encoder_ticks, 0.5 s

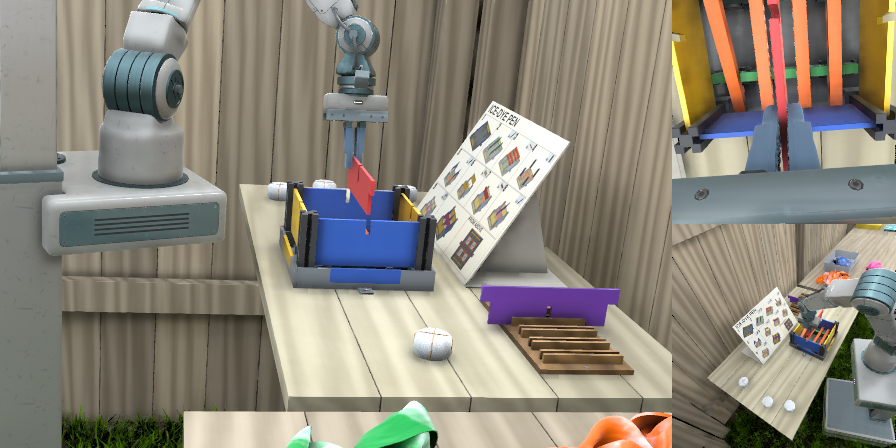R joints -45 33 -69 128 29 43 68, 416 -121 175, -6 -19 -98, -94 35 -1, 5. Torso joints 545. Base. Camera -481 -1554 544, 50 82 -28, 86 -50 8
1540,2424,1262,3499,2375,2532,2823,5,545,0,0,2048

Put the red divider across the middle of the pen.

1573,2441,1300,3502,2398,2514,2808,0,545,0,0,2048
